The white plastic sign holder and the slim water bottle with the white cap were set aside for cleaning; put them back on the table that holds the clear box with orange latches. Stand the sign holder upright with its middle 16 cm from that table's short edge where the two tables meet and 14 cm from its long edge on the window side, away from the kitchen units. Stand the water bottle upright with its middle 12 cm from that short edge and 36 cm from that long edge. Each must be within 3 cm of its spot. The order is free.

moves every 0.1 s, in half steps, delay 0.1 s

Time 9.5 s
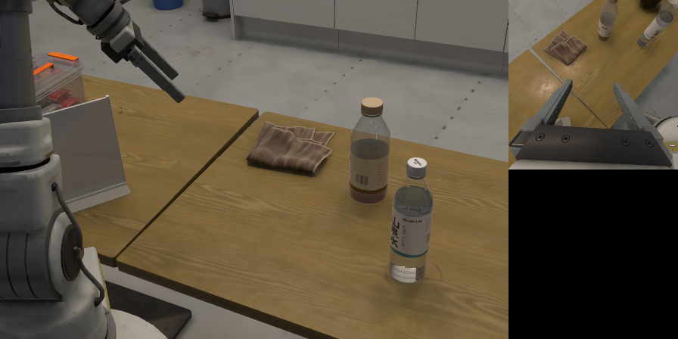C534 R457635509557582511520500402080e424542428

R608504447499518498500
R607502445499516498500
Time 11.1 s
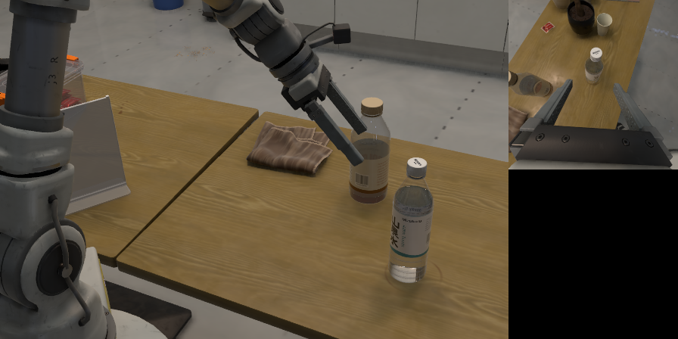C534 R528641464558580488480500402080e442541421

hold
R500500500
hold
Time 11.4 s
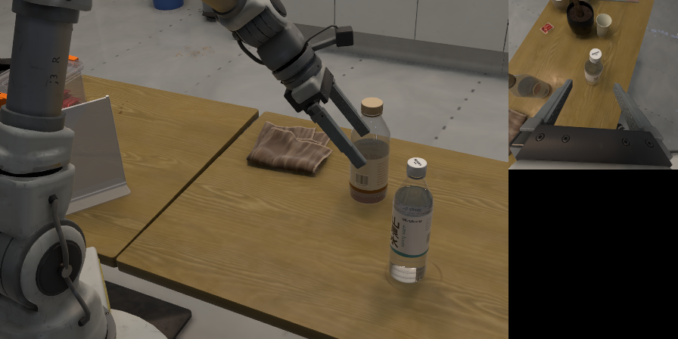C534 R529642464559580488480500402080e443542421

R506508498e499504511
R517524495
R531542493
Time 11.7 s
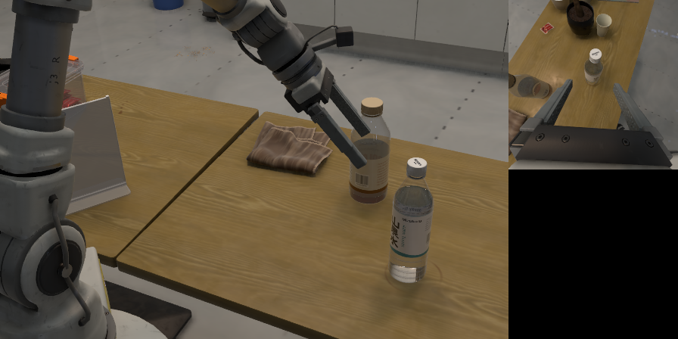C534 R529642464559580488480500402080e443542422

R545556490
R553568488
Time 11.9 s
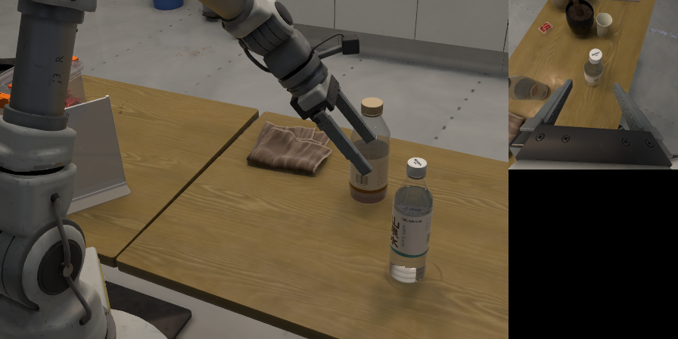C534 R532646463559580488480500402080e445543425

R557576488
R557578488
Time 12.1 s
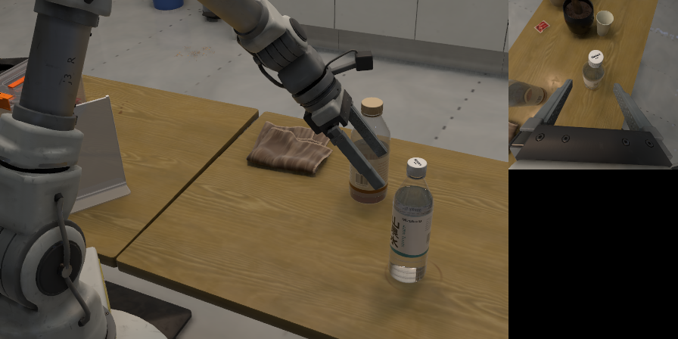C534 R537652462559580487480500402080e449546429

R553574489
R547564489
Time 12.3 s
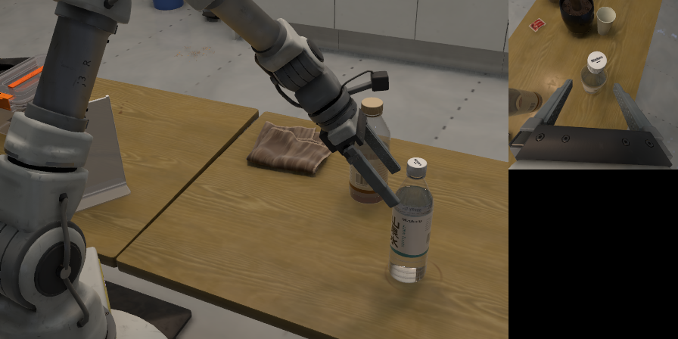C534 R543660461558580487480499402080e454551434

R537552492
R529540494
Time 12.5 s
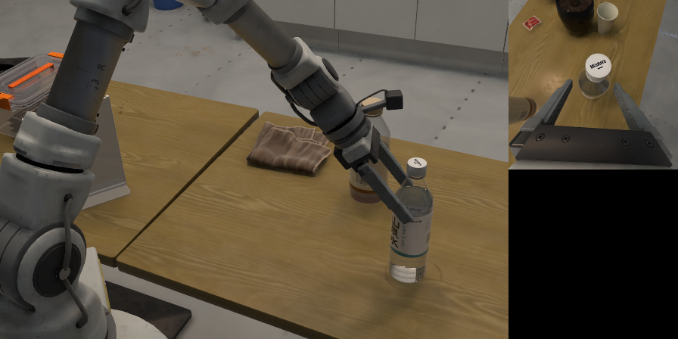C534 R548667460558580487480499402080e459555437

R522528496
R513516496
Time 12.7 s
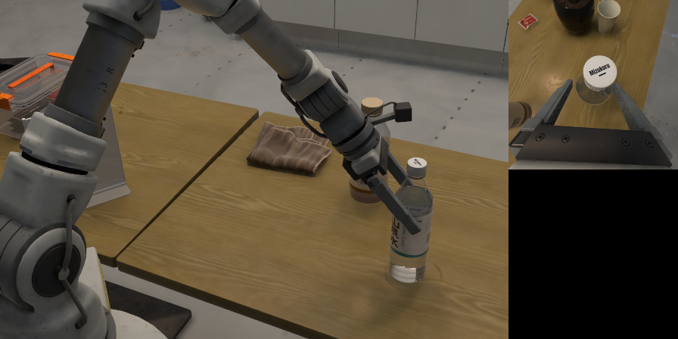C534 R551671460558580488480500402080e462558440

R506508498
hold
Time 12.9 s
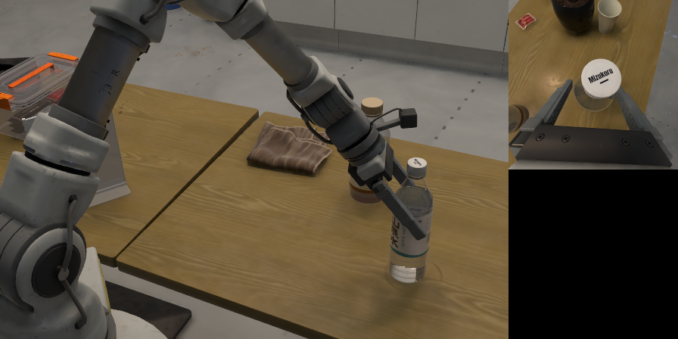C534 R552673459559580488480500402080e463560441

hold
hold
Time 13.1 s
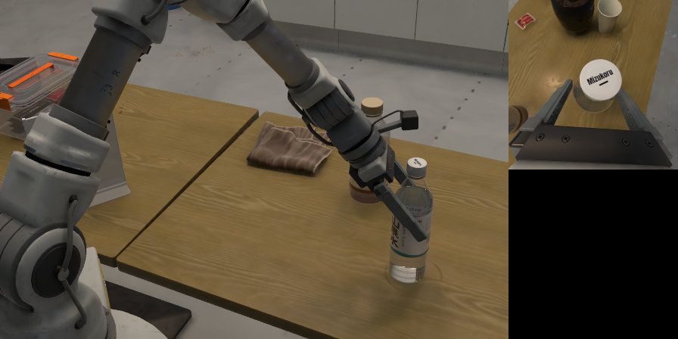C534 R552674459559580488480500402080e463560441

R500500500500500500460
R500500500500500500460
R500500500500500500460
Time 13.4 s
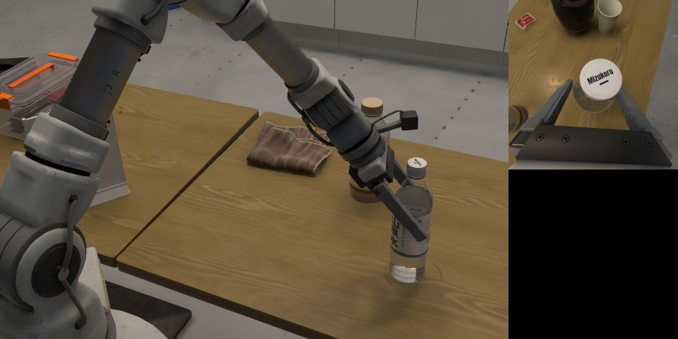C534 R552674459559580488480500402076e463560441

R498500501500500500460
R498500501500500500490
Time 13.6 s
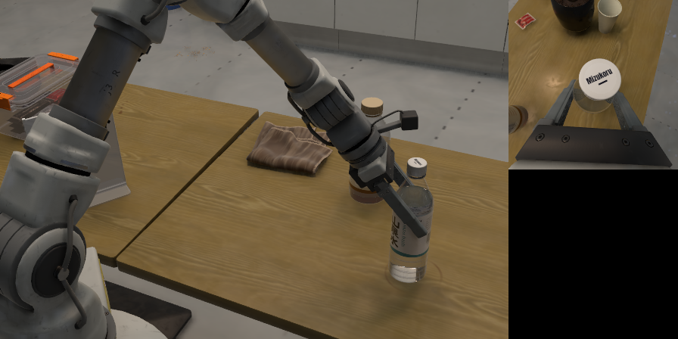C534 R552674459559580488480500402060e463560441

R499500502500500500490
R500490500501500502490
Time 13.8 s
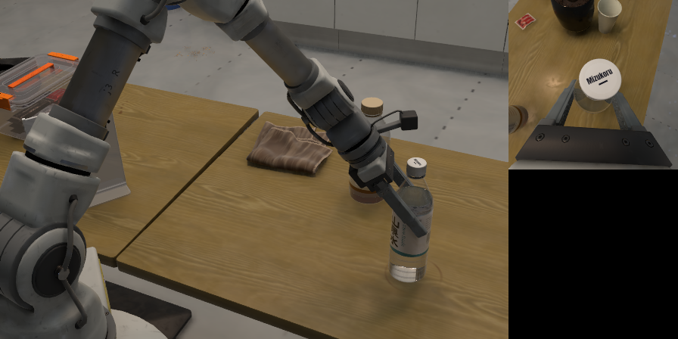C534 R552674459559580488480500402059e463560441

R500474500
R502450499
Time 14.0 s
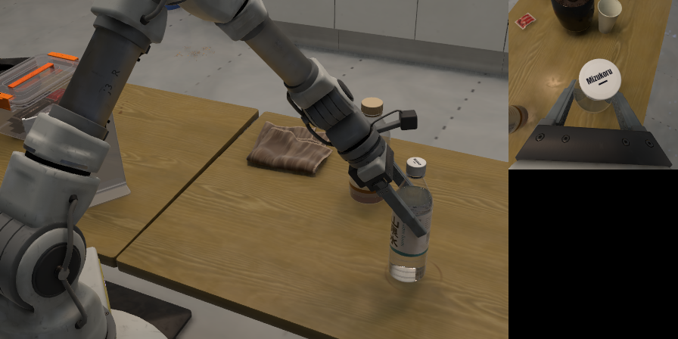C534 R552674459558580488480499402060e463560441

R501430502
R500432500
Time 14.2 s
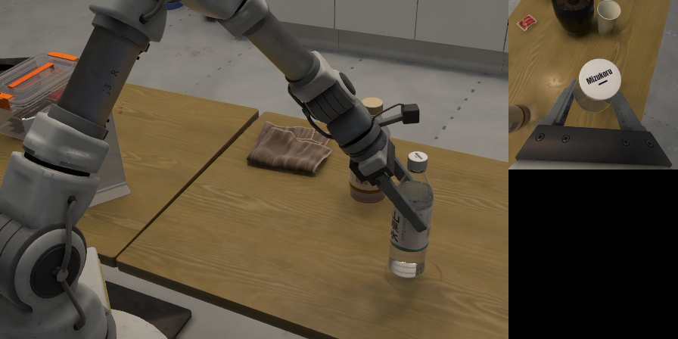C534 R552670459558580488480500402060e463558438

R500460500
hold
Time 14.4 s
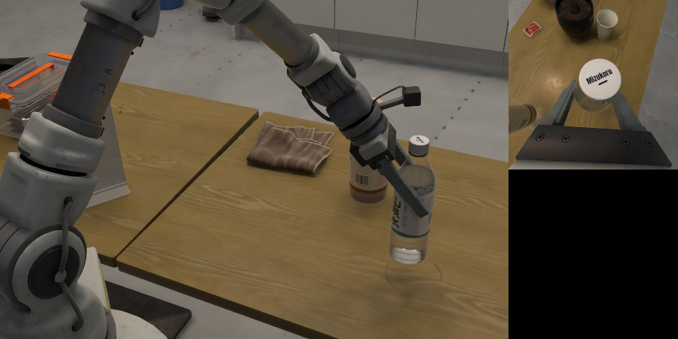C534 R552662459558581488480500402060e461554433

hold
R500496500
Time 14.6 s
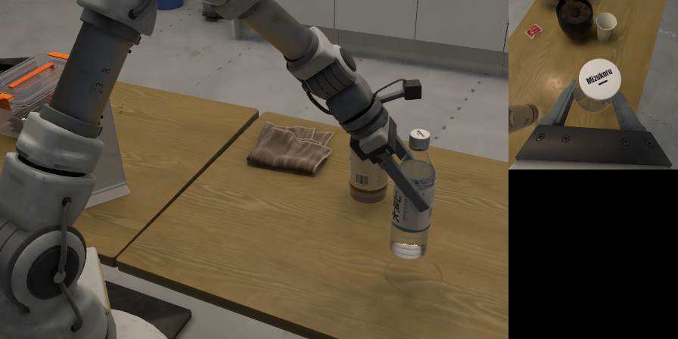C534 R552661459558581488480500402060e461554433

R497496503
R483496515499498498500
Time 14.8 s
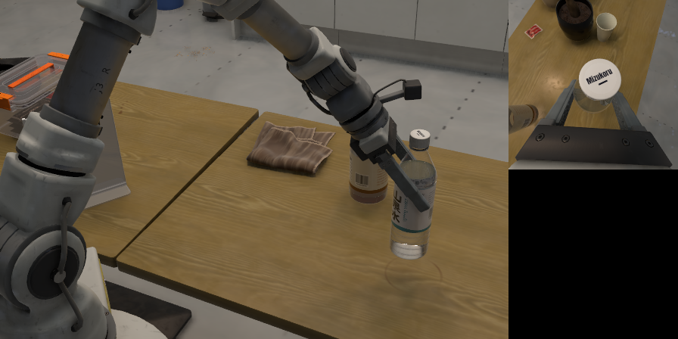C534 R552661459558580488480500402060e461554433

R469496529499494498500
R453496548500488500500
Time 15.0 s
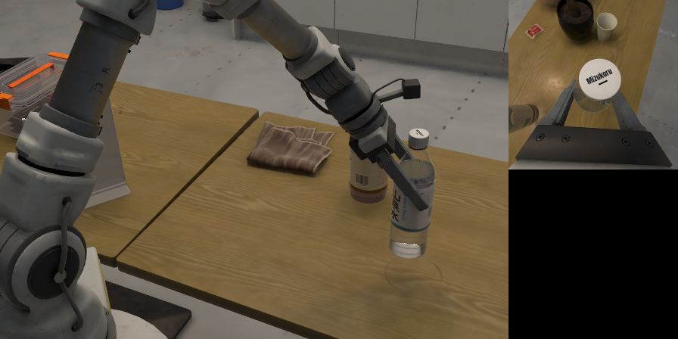C534 R551661460558580488480500402060e460553433

R441498558501484502500e466492513
R429498572500478500500
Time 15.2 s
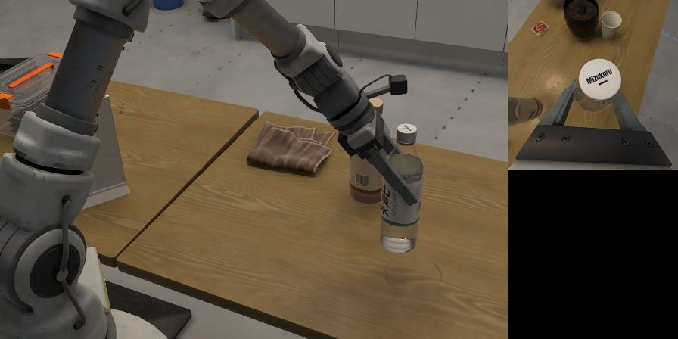C534 R547661464559580490484500401060e458553434

R419496583500472500500
R418496585500470500500
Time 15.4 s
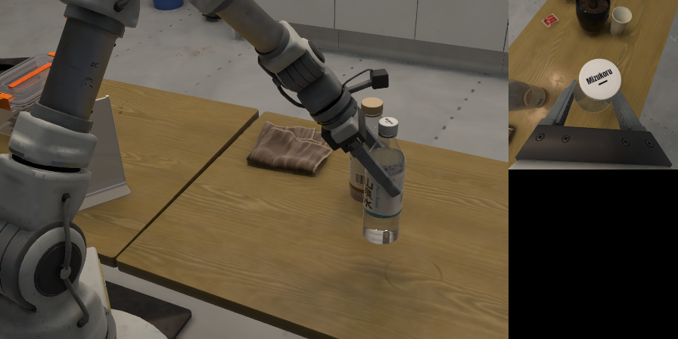C534 R540661471559580494491500400060e454552436

R416496586500468500500
R414498586500468500500
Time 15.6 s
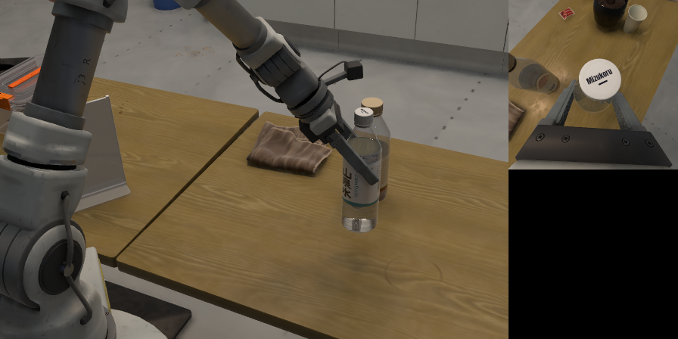C534 R532661479560580500501500400060e450551436

R414496586500468500500
R414496586501468502500
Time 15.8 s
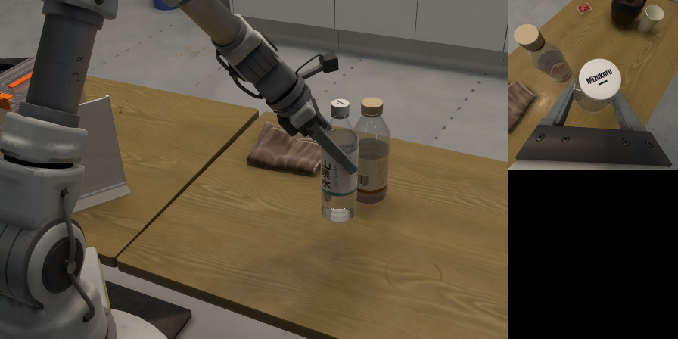C534 R524661488560580507512500401060e446550437

R414496586501468502500
R414496586500468500500
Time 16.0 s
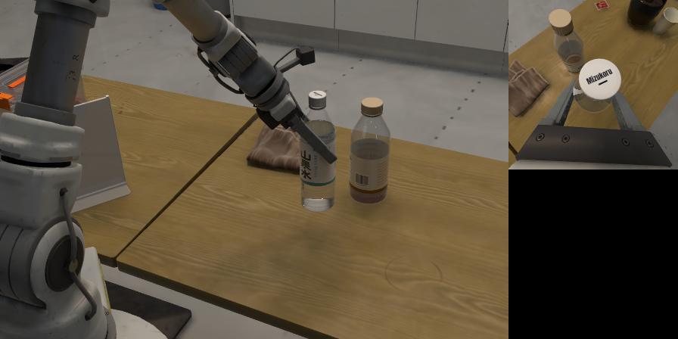C534 R515661497558580513523500403060e443550438

R414496586500470500500
R414496586502470499500
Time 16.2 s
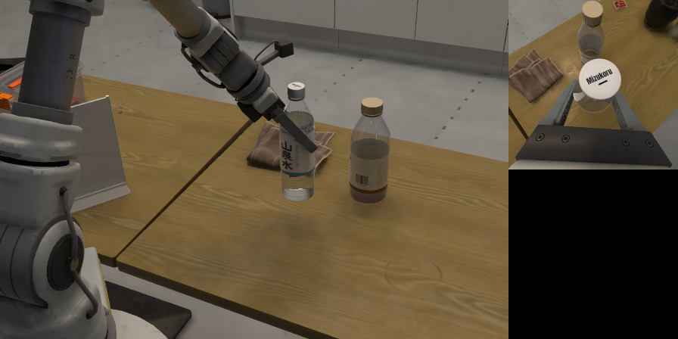C534 R507660505556580520533500406060e441550439

R414496586502468499500
R415496584500468500500
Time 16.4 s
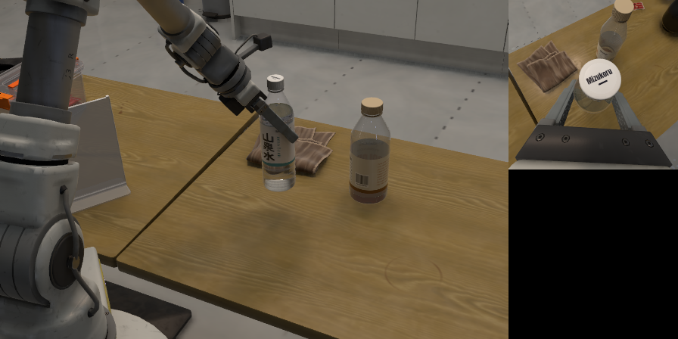C534 R498660514554580525543500410060e439550441

R413496584501468502500e483510521
R413496584501468502500
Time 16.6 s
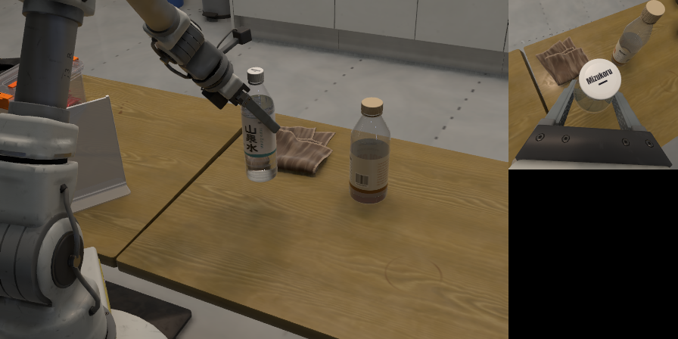C534 R490660522551580531552500415060e438551442

R411496585500468500500
R413496584500470500500
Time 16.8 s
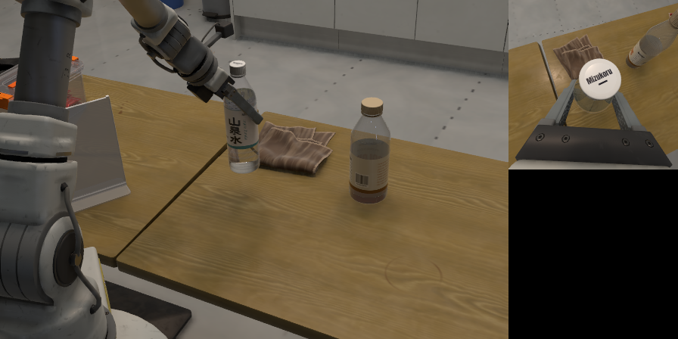C534 R481660531547580537562500421060e436552445

R411496585502468499500
R413494584502468499500
